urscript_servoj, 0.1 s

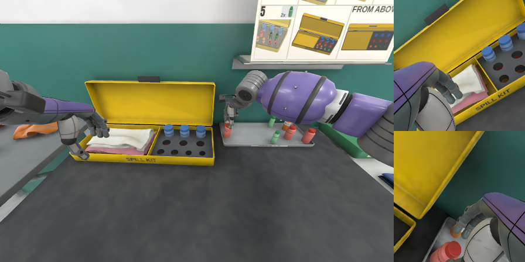R joints 122 34 -90 80 -119 64 -128, 682 -144 87, 0 0 -100, 100 1 0, 40, tips 15 19 124, 24 74 125, 6 74 125, -10 40 66. L joints 129 79 -74 136 -103 84 -124, 434 252 192, 0 0 -100, -100 1 0, 60, tips 15 -9 124, 21 -84 125, 4 -84 125, -13 -85 121. Torso joints 343. Base. Head 0 38. Camera 196 0 415, 79 0 -62, 0 -100 0
servoj([2.1207, 0.6014, -1.5658, 1.3976, -2.0770, 1.1257, -2.2389]) # right
rq_move(150) # right
set_thumb([0.015, 0.019, 0.124]) # right
set_index([0.024, 0.074, 0.125]) # right
set_middle([0.006, 0.074, 0.125]) # right
set_ring([-0.010, 0.040, 0.066]) # right
servoj([2.2583, 1.3794, -1.2902, 2.3764, -1.8026, 1.4706, -2.1584]) # left
rq_move(96) # left
set_thumb([0.015, -0.009, 0.124]) # left
set_index([0.021, -0.084, 0.125]) # left
set_middle([0.004, -0.084, 0.125]) # left
set_ring([-0.013, -0.085, 0.121]) # left
set_torso([0.343])
set_base([0.000, 0.000, 0.0000])
set_head([-0.0016, 0.6626])

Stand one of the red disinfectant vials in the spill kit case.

servoj([2.1008, 0.5984, -1.5726, 1.3917, -2.0987, 1.1050, -2.2257]) # right
set_index([0.023, 0.073, 0.125]) # right
set_middle([0.004, -0.085, 0.125]) # left
